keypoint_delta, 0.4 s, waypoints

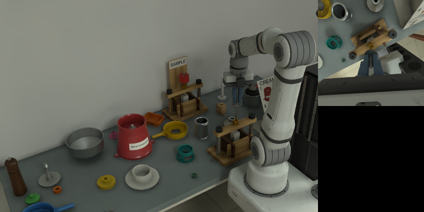R 274 794 1332, 0 100 0, 99 0 10, 10. Base. Camera 1065, -3 52 85, 100 6 0

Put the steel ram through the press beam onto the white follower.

R500524501509499500490499498
